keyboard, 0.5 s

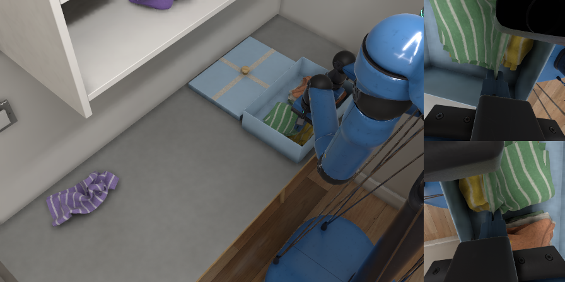R 398 1235 1110, -23 97 -5, -76 -14 64, 2. L 325 1233 1025, -11 99 9, 76 15 -64, 4. Base. Camera 1333, 1 79 61, 100 -1 0

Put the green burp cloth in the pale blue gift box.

R> d13 f40 s12 l2 z2 L> d13 f40 s11 k1 l1 x3
